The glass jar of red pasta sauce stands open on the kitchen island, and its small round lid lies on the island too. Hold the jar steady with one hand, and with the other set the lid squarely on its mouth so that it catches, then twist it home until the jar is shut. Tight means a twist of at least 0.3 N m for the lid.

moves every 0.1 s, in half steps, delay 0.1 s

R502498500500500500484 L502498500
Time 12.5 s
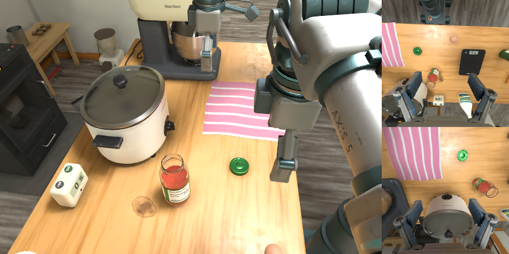C547 R506599391500600500482500402096e565562443 L529590310500600500482500402096e540555234

R503502497 L500502500503496497500
R507508494500498500500 L496508501507490494500
R511520487500496500500 L488522503516482490500
R517534479500496500500 L481538507525470484500
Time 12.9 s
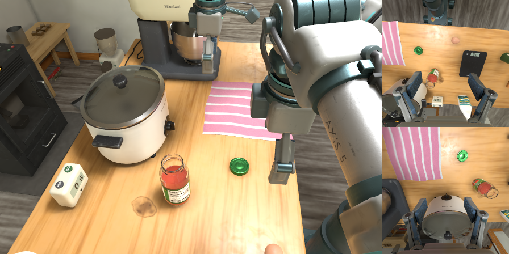C547 R507602390501600500484500401080e565563443 L528593311505600506490506401096e540558232

R522548472500494500500 L471554509535458475500
R526558465500492500500 L465564509544448470500
R528564462500490500500 L461570510548444468500
R530566462500490500500 L459572510548442468500
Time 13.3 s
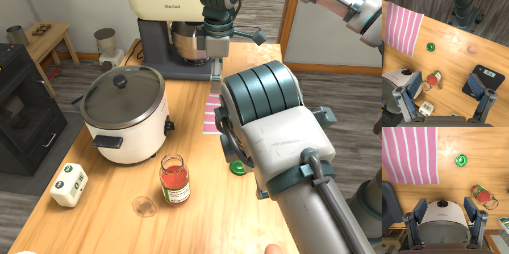C547 R512615383501600500489500401080e564569444 L520607313517590539530533410096e542573221

R528566462500490500500 L457570511548442468500e535570444
R528566464498492500500 L458570513550440467500
R530566464498492500500e485524489 L458570513550440467500
R530564464500490500500 L458570513548442468500
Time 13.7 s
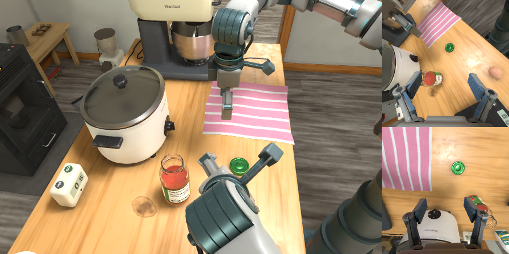C547 R517628376500600500495500400080e561574443 L512620316514569571568545442096e548584212

R529564466500490500500 L458568513550442467500
R527568467498492500500 L456568513550440469500
R525566469498492500500 L458566513546442470500
R524562473500492502500 L460564514544444470500
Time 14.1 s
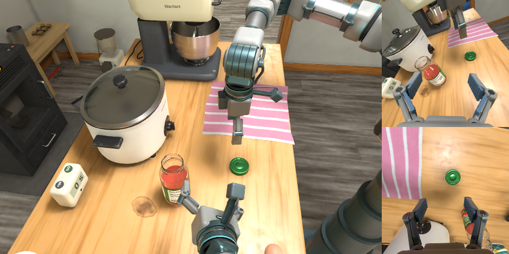C547 R524645367500600500503500400080e557582440 L501638319488535593594534500096e556602207

R521558478500492502500 L465558515541448473500
R516554482498492500500 L469554516535454475500
R513548486498494500500 L473548517532460478500
R510542491498496500500 L478540518527466483500
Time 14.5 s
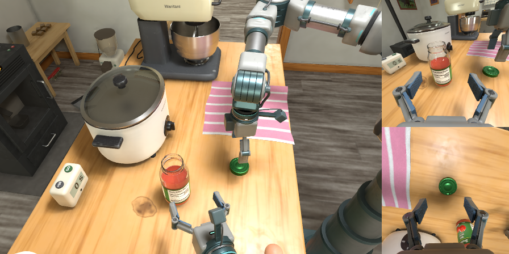C547 R527658362500600500509500400080e554588437 L493650322461515591592510538096e561624210

R507536496500496500500 L483530516521472486500
R504526499e494508491 L489520515513484493500
R502516500e497504497 L495512512506494499500
L500502508
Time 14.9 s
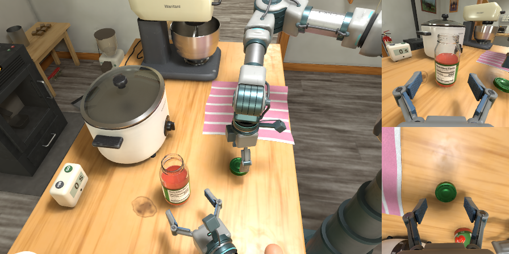C547 R528664362500600500510500401080e554591435 L490656324451509587587500550096e565638215

R502498501
hold
hold
hold
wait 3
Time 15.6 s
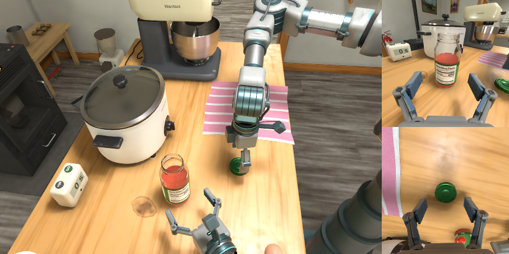C547 R528664362500600500510500401080e554591435 L490656325450508586587500550096e566638216

hold
R505496503 L503494503
hold
L504494501
R502496501 L504496501
hold
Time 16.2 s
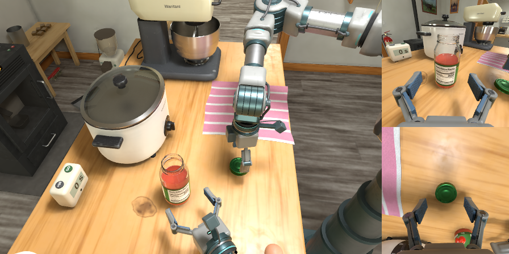C547 R528664362500600500510500401080e554591436 L490655325450508586587500550096e566638216

hold
R502502501 L499498511
R502508500 L494498524
R502518500 L487500540
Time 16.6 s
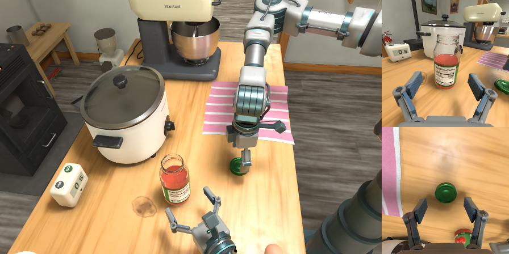C547 R528665362500600500510500401080e554592435 L489655327451508587587500550096e564638217

R502524500 L478500553
R502526500 L475502558
R502526501 L475504556
R502522501 L480502544
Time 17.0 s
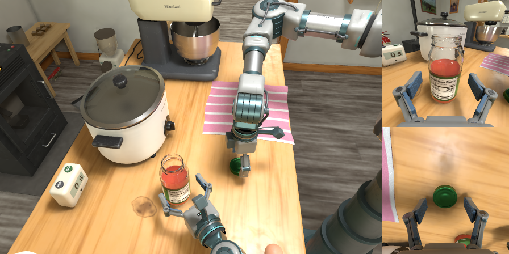C547 R528671361500600500510500401080e553595434 L483657339451508587587500550096e556641227

R502512501 L489500530
R502504501 L495498514
hold
L502498501
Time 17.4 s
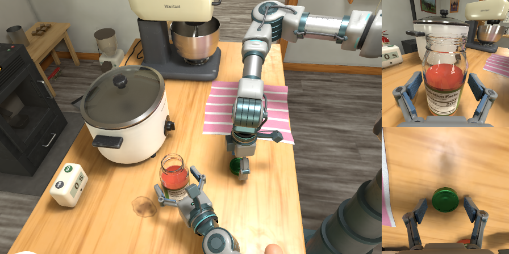C547 R528673361500600500510500401080e553597434 L481657342450508586587500550096e553641230

R504498501500500500460 L502498501500498500460
R502498501500500500460 L502498501500498500460
R502498501500500500460 L502496501500500500460
R502496500498500500460 L502496501500500500460
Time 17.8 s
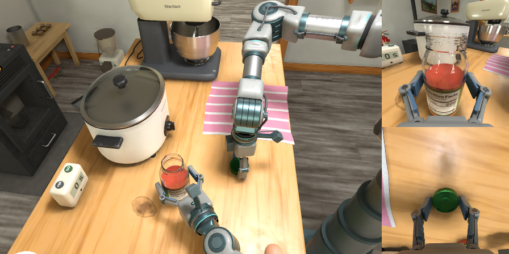C547 R528674361500600500510500401059e553597434 L481657343450508586586500550072e553642231

R502496500498500500490 L502496501500500500490
R502498501500500500490 L504496501498500500490
R502498501500500500490 L504496501498500500490
hold
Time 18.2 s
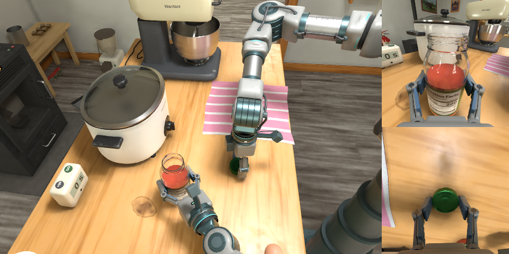C547 R528674361500600500510500401059e553597434 L481657343450509586586500551072e553641230

hold
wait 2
R500486500
R493472498
R482450492500498500500
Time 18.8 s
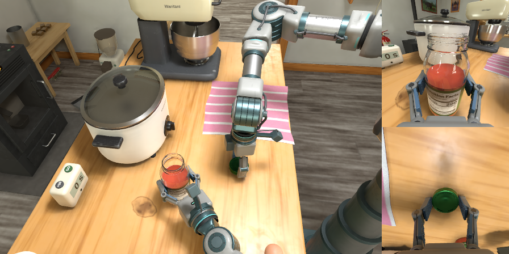C547 R527671361500600500510500401059e553595434 L481657343450509586586500551072e553641230

R470428487500494500500
R461406483500492500500
R456392480500492502500
R454388481500492502500
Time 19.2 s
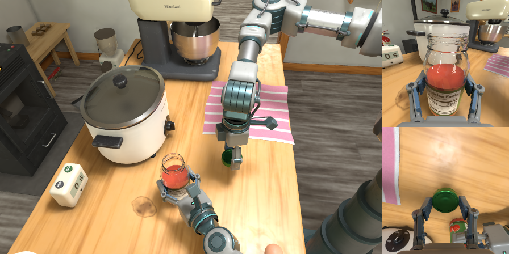C547 R518652357500600500515500401059e551586430 L481657343450509586586500551072e553641230

R452388479500490500500
R442394475500490500500
R431404470502490500500
R417426465502490501500
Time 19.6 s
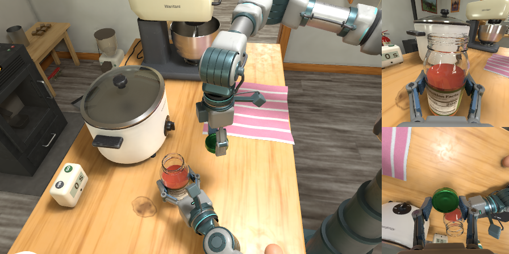C547 R505630351501600500523500403059e547576420 L481657343449509586586500551072e553641230

R405448460500492502500
R404476460499492502500
R412500462499492504500
R429516472501494504500
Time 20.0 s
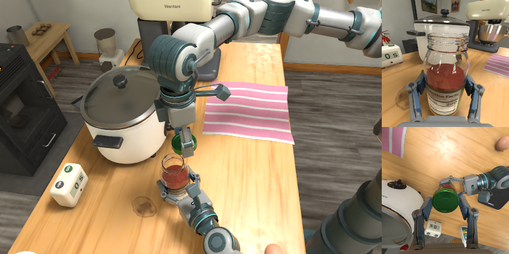C547 R486623343502600500528499404059e543574403 L481657343450509586586500551072e553641230

R450522482501496504500
R473522490
R489518499
R499510504
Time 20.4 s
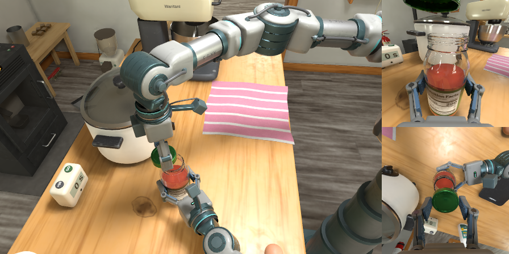C547 R476628339501600500531500405059e541578387 L481657343450509586586500551072e553641230

hold
hold
hold
hold
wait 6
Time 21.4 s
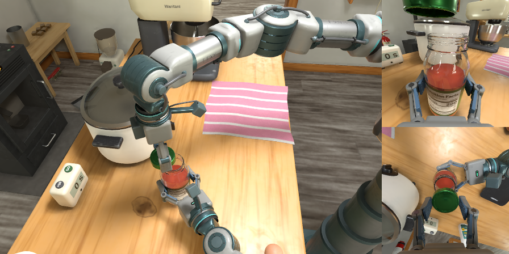C547 R476629339500600500531500405059e541579387 L481657343450509586586500551072e553641230

R507496502
hold
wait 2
R507498502
R511500503
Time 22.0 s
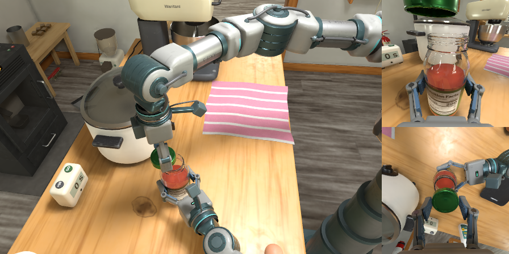C547 R476629339500600500531500405059e541578388 L481657343450509586586500551072e553641230

R514502505
R516502504
R514502505
R514502507
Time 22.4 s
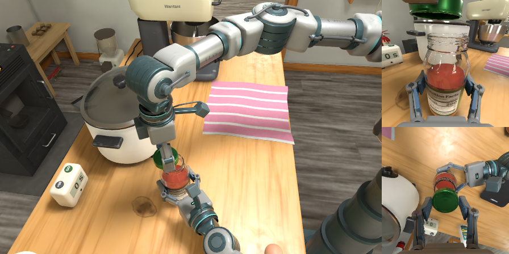C547 R478630339500600500531500405059e541579390 L481657343450509586586500551072e553641230

R514502505
R514502505
R514502505
R512504505
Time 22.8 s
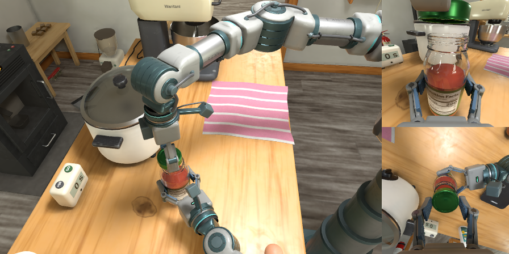C547 R480631340500600500531500405059e541579394 L481657343450509586586500551072e553641230

R509504504
R509506502
R507506502
R505506503
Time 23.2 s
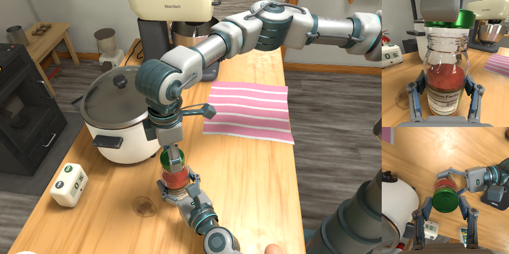C547 R482633341500600500531500405059e541580396 L481657343450509586586500551072e553641230

R503508503
R504508501
R504506501 L502496501
R504506501
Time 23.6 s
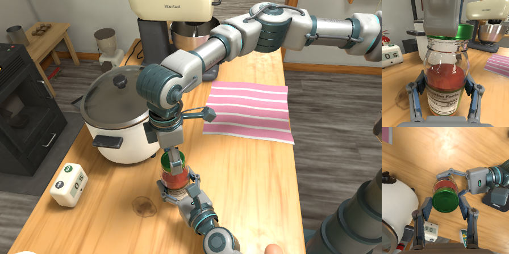C547 R482635341500600500531500405059e541581396 L481657343450509586586500551072e553641230

R504508501
R505508503 L502496501500500500500
R505496503500500500500
hold
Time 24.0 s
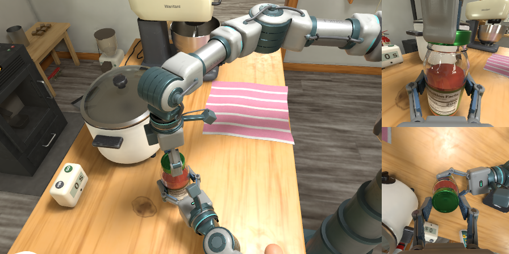C547 R482636341499600500531501405059e541582396 L481657343450509586586500550072e553641230

hold
hold
hold
hold
R504498501500508498500
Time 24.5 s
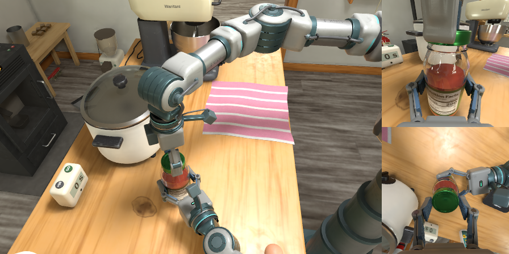C547 R482636341499600500531501405059e541582396 L481657343450509586586500550072e553641230

R504500501500528500500
R504502501498552500500
R505502503498576500500
R504502501498594500500
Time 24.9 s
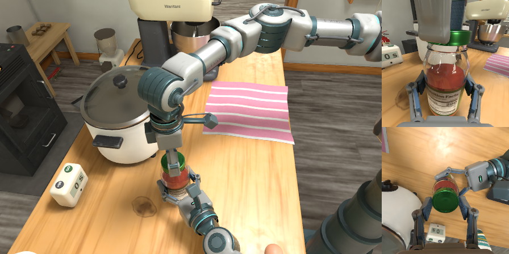C547 R482636341500600501503501400059e541581396 L481657343450509586586500550072e553641230

R504500501498600500500
R504500501498602500500
R504500501498602500500
R504500501498602500500
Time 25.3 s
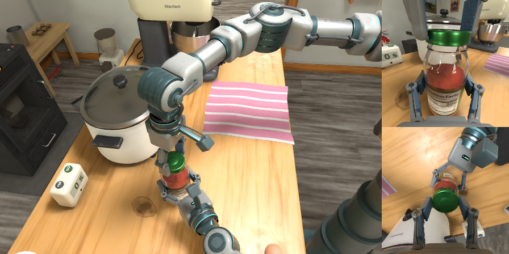C547 R482636341500600501435501424059e541581395 L481657343450509586587500550072e553641230

R504500501498602500500
R504500501498602500500
R504500501498602500500
R504500501500602500500
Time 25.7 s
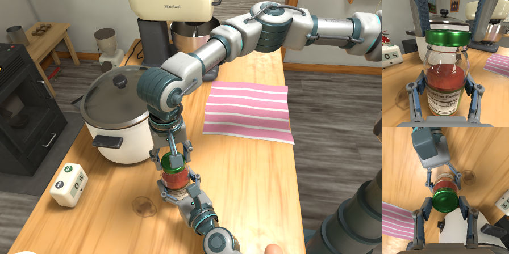C547 R482636341500600501402501481059e541580395 L481657343450509586587500550072e553641230

R504500501500602500500
R504500501500602502500
R504500501500602502500
R504502501500602500500
